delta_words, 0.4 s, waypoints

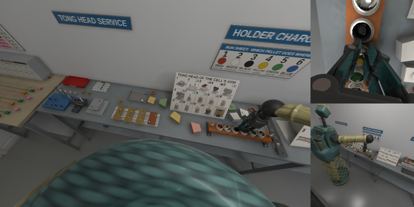R 578 696 303, 1 100 -2, 37 1 93, 15. Base. Camera 1636, 0 81 59, 100 0 0

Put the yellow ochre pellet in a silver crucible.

R left 1 down 1 near 1 tipaway 0 open 13 B500500500
